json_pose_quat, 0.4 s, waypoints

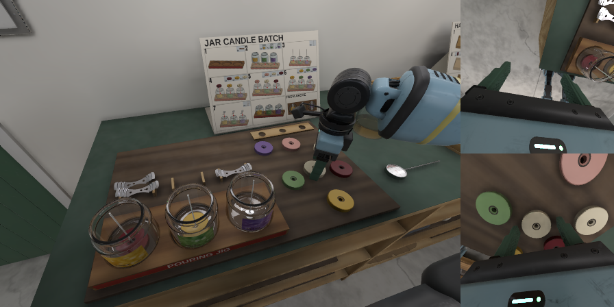R 493 -344 32, 0 0 -100, 77 -64 0, 71. L 404 302 192, 0 1 -100, -1 -100 -1, 98. Base. Head -16 42. Camera 211 -23 404, 71 -20 -68, -28 -96 0
{"right": {"position": [0.493, -0.344, 0.032], "rotation": [0.001, -0.906, -0.423, -0.002], "gripper": 0.071}, "left": {"position": [0.404, 0.302, 0.192], "rotation": [0.003, -1.000, 0.004, 0.001], "gripper": 0.098}, "base": [0.000, 0.000, 0.000], "head": [-0.279, 0.742]}

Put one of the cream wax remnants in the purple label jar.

{"right": {"position": [0.493, -0.344, 0.028], "rotation": [0.001, -0.907, -0.422, -0.002], "gripper": 0.042}, "left": {"position": [0.404, 0.303, 0.192], "rotation": [0.000, -1.000, 0.007, 0.000]}, "head": [-0.276, 0.740]}
